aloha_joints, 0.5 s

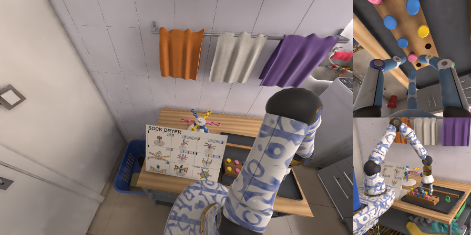R joints 10 36 -42 123 42 36 -22, 329 -264 92, 0 1 -100, 50 -87 -1, 32, tips 0 -24 147, 21 12 146, -21 13 147. Torso joints 594. Base. Camera 18 164 797, 66 11 -74, 17 -99 0
[0.168, 0.632, -0.727, 2.149, 0.739, 0.633, -0.376, 0.23, 0.000, -0.024, 0.147, 0.021, 0.012, 0.146, -0.021, 0.013, 0.147, 0.594, 0.000, 0.000, 0.000]

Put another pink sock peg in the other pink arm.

[0.222, 0.682, -0.657, 2.152, 0.803, 0.567, -0.428, 0.15, 0.000, -0.019, 0.147, 0.017, 0.010, 0.146, -0.017, 0.010, 0.147, 0.594, 0.000, 0.000, 0.000]
